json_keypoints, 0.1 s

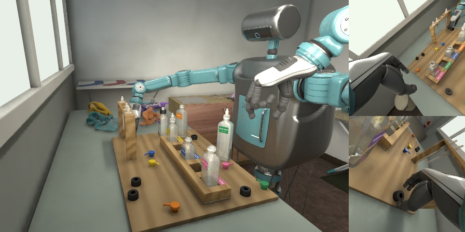R 590 -335 53, 20 -5 -98, 25 97 0, 45, tips 15 17 125, 24 77 125, 6 77 125. L 386 347 312, -6 -20 -98, -95 30 0, 25, tips 15 -19 124, 15 -74 125, 7 -44 74. Base. Camera 749 745 447, -32 -90 -28, -94 33 2
{"right": {"points": [565.6, -328.6, 170.5, 581.7, -366.0, 53.1, 598.0, -303.3, 53.2], "thumb": [15.3, 16.9, 124.6], "index": [23.9, 76.9, 125.5], "middle": [5.9, 76.6, 125.0]}, "left": {"points": [393.6, 370.6, 429.4, 364.7, 353.9, 312.0, 408.0, 340.2, 312.1], "thumb": [14.8, -18.7, 124.1], "index": [14.9, -74.5, 125.2], "middle": [6.6, -43.7, 74.1]}, "base": [0.0, 0.0, 0.000]}

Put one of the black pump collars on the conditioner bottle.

{"right": {"points": [568.5, -328.6, 152.5, 584.7, -366.1, 35.1, 601.0, -303.3, 35.2], "thumb": [15.4, 16.9, 124.6], "index": [23.9, 77.2, 125.4], "middle": [5.9, 76.4, 125.2]}, "left": {"points": [393.5, 370.5, 429.5, 364.8, 353.7, 312.0, 407.8, 340.0, 312.1], "thumb": [14.6, -18.5, 124.1], "index": [14.8, -74.3, 124.9], "middle": [6.6, -43.9, 73.6]}, "base": [-0.1, -0.3, 0.000]}
